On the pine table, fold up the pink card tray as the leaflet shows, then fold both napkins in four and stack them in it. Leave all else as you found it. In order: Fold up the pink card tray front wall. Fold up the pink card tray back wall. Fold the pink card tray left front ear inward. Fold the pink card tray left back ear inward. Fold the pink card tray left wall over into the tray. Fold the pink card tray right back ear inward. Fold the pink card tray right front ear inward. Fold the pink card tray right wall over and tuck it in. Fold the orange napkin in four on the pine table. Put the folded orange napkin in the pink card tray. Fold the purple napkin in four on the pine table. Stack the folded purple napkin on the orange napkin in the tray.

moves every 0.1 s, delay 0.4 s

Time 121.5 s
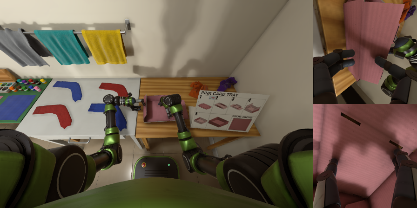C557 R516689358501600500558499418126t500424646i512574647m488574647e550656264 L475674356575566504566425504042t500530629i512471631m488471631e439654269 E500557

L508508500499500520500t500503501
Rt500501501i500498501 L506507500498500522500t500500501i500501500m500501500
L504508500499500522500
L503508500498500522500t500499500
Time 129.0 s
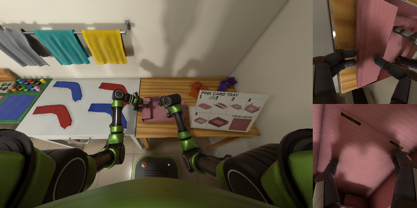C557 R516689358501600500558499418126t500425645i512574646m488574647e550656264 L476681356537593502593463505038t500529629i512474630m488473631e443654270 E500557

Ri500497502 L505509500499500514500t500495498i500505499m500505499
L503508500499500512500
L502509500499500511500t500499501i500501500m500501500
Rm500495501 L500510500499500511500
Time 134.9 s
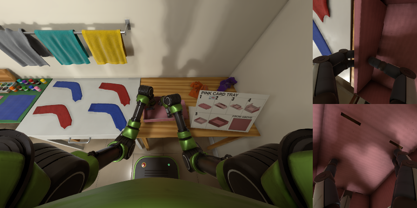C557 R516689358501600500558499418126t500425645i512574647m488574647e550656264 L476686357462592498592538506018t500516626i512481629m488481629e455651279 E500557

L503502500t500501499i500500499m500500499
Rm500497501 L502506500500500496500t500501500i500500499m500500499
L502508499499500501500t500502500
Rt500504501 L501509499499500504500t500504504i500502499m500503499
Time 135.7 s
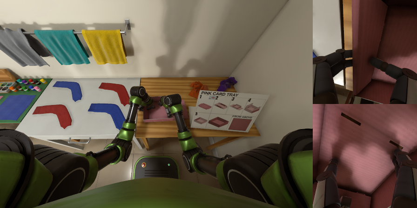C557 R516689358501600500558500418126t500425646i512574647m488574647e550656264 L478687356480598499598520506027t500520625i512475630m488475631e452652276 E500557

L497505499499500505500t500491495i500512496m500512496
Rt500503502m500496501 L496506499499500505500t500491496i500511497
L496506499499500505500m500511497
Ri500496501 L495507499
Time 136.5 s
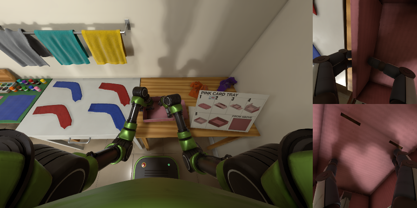C557 R516689358501600500558500418126t500424646i512574647m488573646e549656264 L476688357472596499596528506016t500514624i512481629m488481629e452652276 E500557

hold
Rt500505502
hold
hold
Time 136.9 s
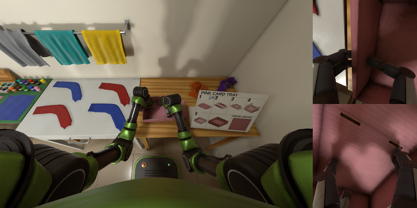C557 R516689358501600500558499418126t500424645i512574647m488573646e549656264 L475688357471596498595529506016t500514624i512481629m488481629e452652277 E500557

Rm500498502
Rt500505503i500498501
hold
hold
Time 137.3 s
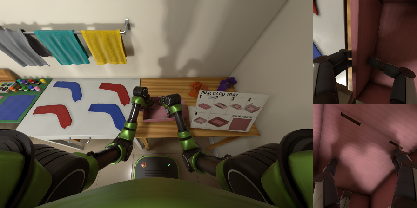C557 R516689358501600500558499418126t500424645i512574647m488574646e549656264 L475688357471596498595529506016t500514624i512481629m488481629e452652277 E500557

Rt500505502
L497506499500500500500
Rm500497500 L497505499500500499500
L497504499500500497500
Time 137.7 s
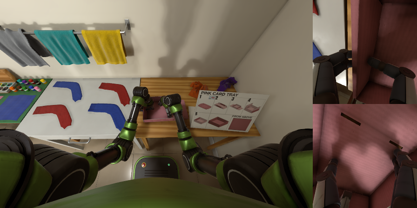C557 R516689358501600500558499418126t500425646i512574647m488574647e549656265 L475688357471596498595529506015t500514624i512482629m488482629e452652277 E500557

L497503499499500496500
L498502499499500496500
L498501499500500496500
L499500499500500496500t500489494i500509497m500509497
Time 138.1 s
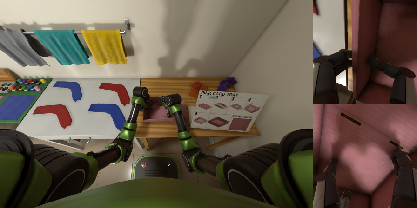C557 R516689358501600500558500418126t500425646i512574647m488574647e549656264 L475688357472596499596528506015t500514624i512482629m488482629e452652276 E500557

L499499499500500496500
L500499499500500496500
Rt500504501 Lt500488493i500509497m500509497
hold
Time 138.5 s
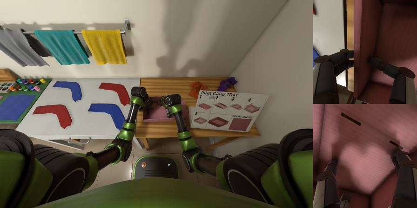C557 R516689358501600500558500418126t500425646i512574646m488574646e550656264 L475688356477597499597523506014t500515625i512483629m488483629e451653275 E500557

Ri500497501m500497502
hold
Ri500496502m500496502 Lt500489493i500510496m500510496
hold
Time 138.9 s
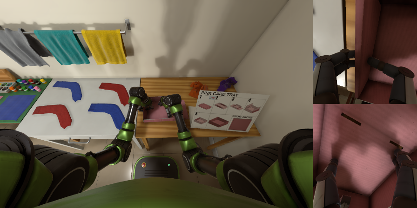C557 R516689358501600500558500418126t500425645i512575646m488574646e550656264 L476688356480598499598520506012t500513625i512483630m488483630e451653275 E500557

hold
Rt500504502
L500500500
hold
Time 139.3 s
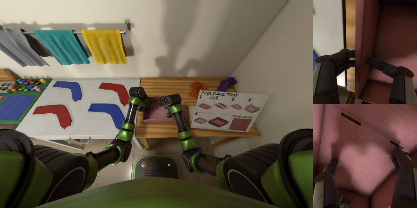C557 R516689358501600500558499418126t500425645i512574647m488574647e550656264 L475688356480598499598520506011t500512624i512484630m488484630e451653275 E500557

Ri500496501
hold
hold
hold
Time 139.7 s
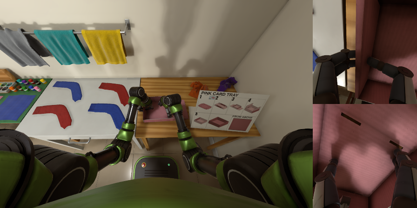C557 R516689358501600500558499418126t500425645i512574647m488574647e550655264 L475688356480598499598520506011t500512624i512484630m488484630e451653275 E500557

Rm500496501
Lt500487492i500511496m500511496
L500500500500500498500t500486491i500513495m500513495
L500500500500500496500t500486490
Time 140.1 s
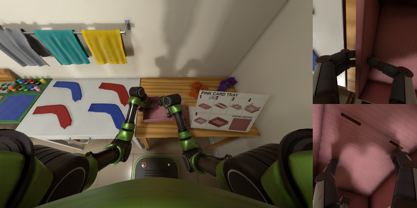C557 R516689358501600500558499418126t500425645i512574646m488574647e550656264 L475688356480598499598520506010t500512624i512484630m488484630e451653275 E500557

Rm500496502 L500499499500500494500t500486490i500514494m500514494
L501499499501500493500
L501499500501500492500t500487491m500513494
Rt500504502 L502499500501500492500
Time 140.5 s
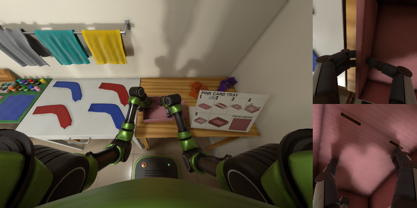C557 R516689358501600500558499418126t500425645i512574646m488574646e550656264 L475688356482598499598518506007t500509624i512486630m488486630e450653275 E500557

L502499500500500492500
L502499500500500492500
L502498500500500492500
L502498500501500492500
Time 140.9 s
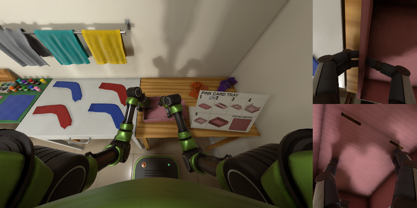C557 R516689358501600500558500418126t500425645i512574646m488574647e550656264 L475688356488599499599512506003t500507623i512487629m488487629e450653274 E500557

Ri500496502m500495502
hold
hold
hold
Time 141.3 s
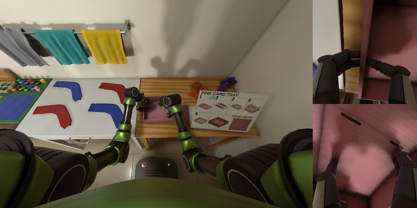C557 R516689358501600500558500418126t500425646i512574646m488574647e550656264 L476687356497600499600503506003t500508624i512487629m488487630e448653273 E500557

hold
L502500500500500503500
L502501500500500507500t500487489i500513494m500513494
L502502500499500510500
L502503500499500511500
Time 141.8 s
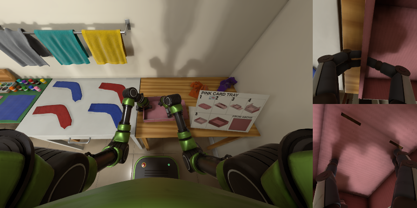C557 R516689358501600500558499418126t500425646i512574647m488574647e550656264 L476687356500600500600500506004t500508624i512487630m488487630e448654273 E500557

L502503500499500512500
L502504500499500512500
Ri500496501 L502505500499500513500
L502505500499500513500
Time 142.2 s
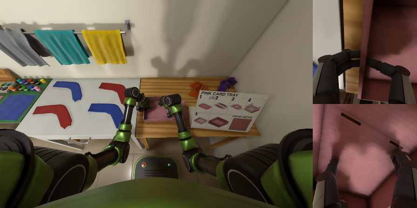C557 R516689358501600500558499418126t500425646i512574647m488574647e550656264 L475688356491600499599509506003t500507623i512487629m488487630e449653274 E500557

L502506499499501513500t500489493i500513495
L501506499499501512500
hold
Rm500496501 L501506500499500505500
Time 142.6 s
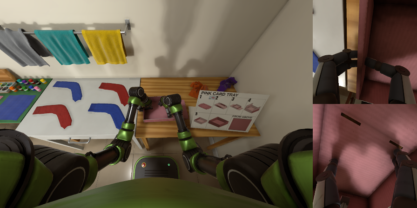C557 R516689358501600500558499418126t500425646i512574647m488574647e550656264 L475688357477597498597523506002t500506622i512487629m488487630e451653276 E500557

Ri500497501
Lt500490494i500514493m500515493
hold
hold
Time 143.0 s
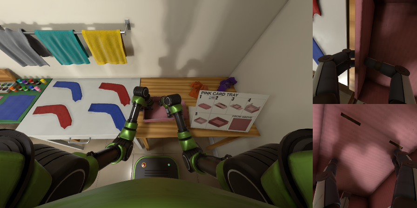C557 R516689358501600500558499418126t500425646i512574647m488574647e550656264 L475688357468595498594532506002t500506622i512486630m488486630e453652277 E500557

R501508498
R501506498i500497502e500497500 L500507499e500498497
R501502498e500493500 Le499494496
R501497498e500488501 Le499490495
R500490499i500498501e500484501 Lt500491495i500515492e499486495
R500484499m500500501e500480501 Le499482495
R500478499i500502499m500503500e500476501 Le499478495
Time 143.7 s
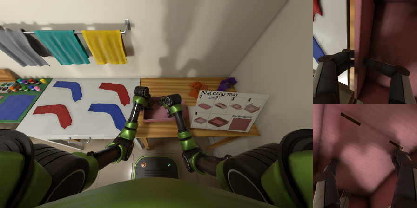C557 R516689358501600500558499418126t500425645i512573647m488573646e550655264 L475688357467594498594533506002t500505622i512486630m488486630e453652277 E500557

R500474499t500498499m500503499e500473501 L500507499e499475495
R500473500t500497499e500472500 Le499474495
R500472500t500497498e500472500 Le499473496
R500473500t500498499e500472500 Le499473497
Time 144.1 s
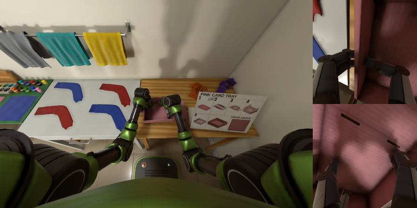C557 R516691357502600498558498418126t500428647i512572648m488571648e550656264 L475692356467594498594533506002t500506622i512486630m488486630e453652276 E500557

R500474500e500473500 Lt500492496m500515492e500474498
R501476500e500475500 Le500476498
R501478500e500478500 L500506499e500478499
R501482500e500482500 Le500482499
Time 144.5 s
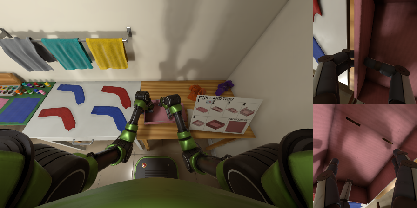C557 R516691357502600498558497418126t500426646i512573647m488573647e550656264 L475701356467594498594533506002t500506622i512486630m488486630e452653274 E500557

R500486500e500486500 Le500486500
R500490500e500490500
hold
hold
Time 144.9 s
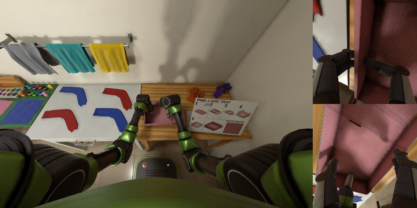C557 R516691357502600498558497418126t500425646i512574647m488574647e550655264 L475710356467594498594533506002t500506622i512486630m488486630e452652274 E500557

hold
hold
hold
hold
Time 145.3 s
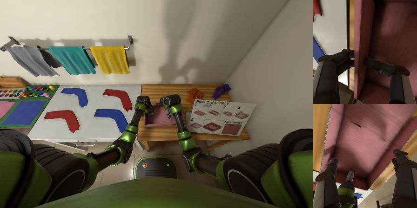C557 R516691357502600498558497418126t500425646i512574647m488574647e550655264 L475713356467594498594533506002t500506622i512486630m488486630e452653274 E500557

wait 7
R502500497t500501500m500499500 L496504499
R505500494499499499500 L492503499t500494498i500513493m500513493
R508499491498499499500t500504502i500497501m500497501 L488502499t500494499
R509498490498498498500t500502500i500497500m500498500 L486501499t500494499i500511494m500511494
R511498488497498498500t500505502i500497501m500497501 L485501500500503501500
R512498486497498498500t500501499i500499499m500499499 L485501502500506501500t500494498
R514498484497498497500t500502501i500499501m500498501 L485501504500508501500i500510495m500510495
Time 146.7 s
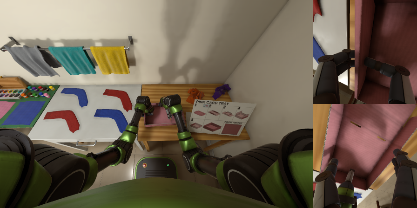C557 R517691356502600498558497419126t500426646i512573647m488573647e550656263 L474713356467594498594533506003t500506622i512487630m488487630e452653273 E500557

R515498482497498497500t500508502i500494502m500493502 L486501505500510500500
R517498482497497497500t500499500i500501500m500499500 L488501507500512500500
R518498481496497497500t500505501i500496501m500495501 L491501508500514500500
R518498480496497497500t500497497i500502498m500502498 L493502509500515501500
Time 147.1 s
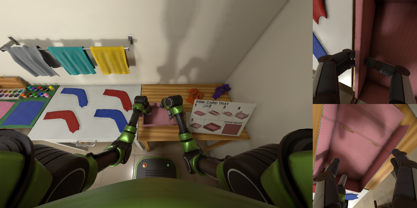C557 R520691353504600495560494420123t500430647i512570648m488570647e550656261 L470712356467594499594533503003t500507623i512487630m488487630e451653272 E500557

R518498480496497496500t500500499i500501500m500501500 L494502509500516501500
R519498479496497496500t500507501i500495501m500495501 L495501509500516501500
R520498479495497496500t500501499i500498499m500499499 L495501509500516500500
R520498479495497496500i500499499 L497502509500517500500
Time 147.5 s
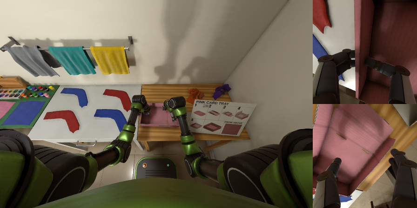C557 R526690347508599491562489422116t500433648i512568649m488566648e552657256 L466712359467594503594533490003t500507624i512486631m488487631e450653275 E500557

R519498479495497496500t500497498i500501498m500501498 L498502509500518500500m500508496
R519498480496497496500t500501500i500501500m500500499 L500502509500519501500
R518498480496497497500t500508502i500496501m500495501 L501501509500519501500
R518498481496497497500t500501500i500501500m500499500 L502501509500519501500
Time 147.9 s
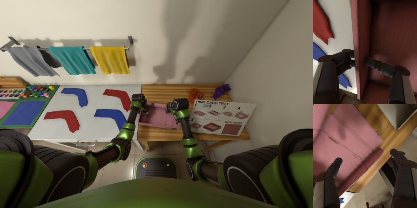C557 R532690341511599488563483425110t500437647i512565649m488564648e553657253 L465712362468594508591533477003t500507624i512486631m488487630e450652276 E500557

R517498481496497497500t500505501i500496500m500496501 L502501509500519500500
R516498482496497497500t500497499i500500499m500501500 L503502509500518500500
R515498484497497497500t500499499i500498499m500500499 L504502507500517500500
R513499485497498497500i500502499m500500499 L505501506500517501500
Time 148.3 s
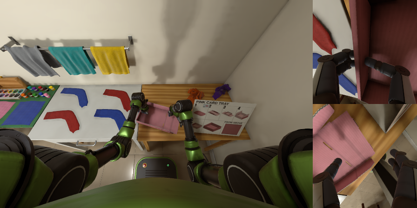C557 R538689334516597483565477428109t500438647i512565648m488563647e554657249 L465713365470594515584533458004t500507624i512486631m488487631e451651280 E500557

R512499486497498497500t500506501i500497501m500495501 L505501506500517501500
R510499489t500501500i500499500m500499500 L505501506500517500500
R509499491498498498500t500508501i500493501m500494501 L505502506500516500500t500493496
R506499494499499499500t500498499i500499499m500501499 L504502504500512500500
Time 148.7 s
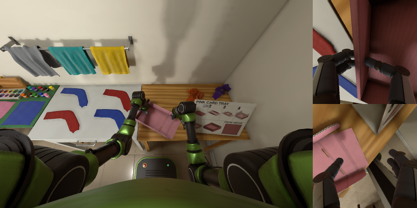C557 R544688329520596480567472431108t500437646i512563647m488562647e555657246 L466713368474594520575533443004t500507624i512486631m488487631e451650283 E500557

R503499496t500503500i500499500m500498500
Rt500496499i500502499m500503499
hold
hold
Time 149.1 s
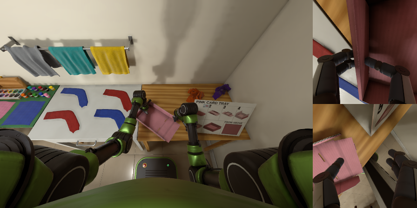C557 R547688325522595478567469433100t500442647i512560648m488558647e555657244 L468713370478594524564533431004t500507624i512485632m488487631e452649285 E500557

Lt500494496i500510494m500506497
Rm500501500 Lt500496498i500509495m500505498
L500501500t500497499i500506497m500503499
Lt500499500i500502500m500501500
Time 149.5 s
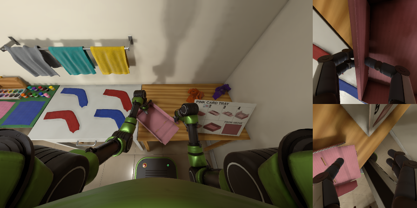C557 R548688325523595478568468433105t500439646i512561647m488560646e555657244 L468713371479594525562533429004t500507624i512485631m488487631e452649285 E500557

L500500499t500501500i500499500m500499500
Lt500502500i500498500m500498500
Lt500504500i500497499m500497499
Lt500504501i500497500m500496500
Li500497500m500497500
Lt500503502i500499500
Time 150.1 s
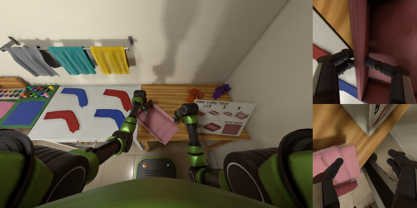C557 R548688325523595478568468433105t500439646i512561647m488561646e555657244 L468713371478594525561533428006t500508624i512484632m488486631e452649285 E500557

Lt500508504i500497500m500496500
Lt500509504i500497499m500496500
Lt500508503i500498499
Lt500505502
Lt500506501i500497500m500496500
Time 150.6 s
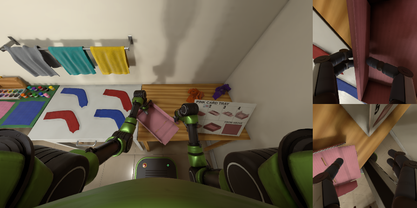C557 R548688324523595478568468433105t500439646i512561647m488561646e555657243 L468713371478594525561533428014t500513625i512481632m488482631e452649285 E500557

Lt500505501i500496500
L500498500
hold
Lt500504500i500497500m500496500
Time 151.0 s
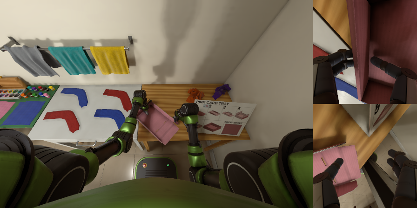C557 R548688324523595478568468433105t500439646i512561647m488561646e555657243 L468713371478594525561533428026t500522629i512478631m488479631e452649285 E500557

L500493499t500503500
L500486499t500504500i500497500m500496500
L500480499t500504500i500496500m500496500
L500478499t500504500i500496500
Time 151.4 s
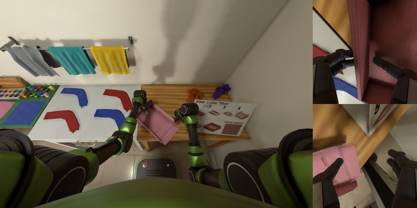C557 R548688324523595478568468433105t500439646i512561647m488561646e555657243 L468713371478594525561533428033t500526629i512475631m488475631e452649285 E500557

L500476498499496499500t500505503i500494503m500495503
L501474497497492498500t500503502i500496502m500496502
L502472497496489497500t500506507i500493507m500493507
L503472497496488496500i500495505m500495505
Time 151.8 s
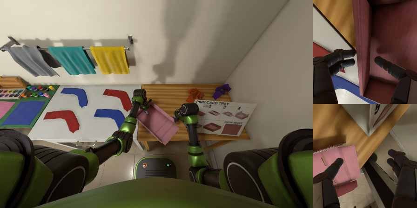C557 R548688324523595478568468433105t500439646i512561647m488561646e555657243 L468708371479594526561533428043t500531629i512471631m488471631e452649285 E500557

L505478495497486496500t500508510i500496508m500496508
L507486493497483496500t500504505i500497505m500497505
L508492492498481496500t500509508i500496507m500495507
L509495491498481495500t500503504i500496505
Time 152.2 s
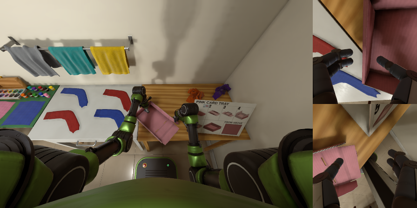C557 R548688324523595478568468433105t500439646i512561647m488561646e555657243 L469702370479595522566531432052t500535632i512466634m488466634e452648285 E500557

L509496491498481495500t500509504i500489504m500489504
L509496491498481495500t500502501i500496502m500496502
L509496491498481496500t500509501i500490501m500490501
L510496491498480496500t500502500i500498500m500498500
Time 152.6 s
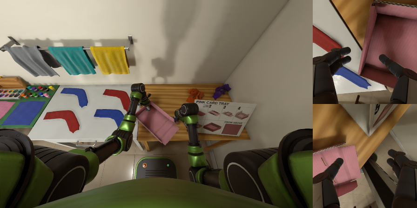C557 R548688324523595478568468433105t500439646i512561647m488561646e555657243 L471696369480597515578526443066t500543641i512460642m488460642e452648286 E500557

L510496491498480495500t500510500i500490500m500491500
L509496491498480495500t500503500i500497500m500497500
L509496491499481495500t500511500i500489500m500489500
L509496492499481496500t500503500i500497500m500497500
